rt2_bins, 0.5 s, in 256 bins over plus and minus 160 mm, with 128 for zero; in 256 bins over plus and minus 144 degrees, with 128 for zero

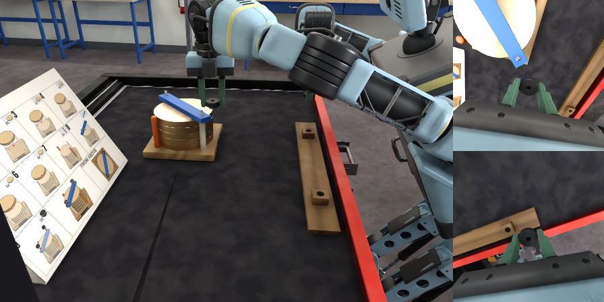R 358 -123 125, 0 -2 -100, -5 -100 2, 35. L 605 128 184, -2 -1 -100, -99 -15 2, 35. Base. Camera 409 950 528, 17 -85 -50, -98 -19 -1

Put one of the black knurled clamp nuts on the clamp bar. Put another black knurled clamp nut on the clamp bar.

0 128 128 128 128 128 128 255 157 106 119 128 128 140 255 128 128 128
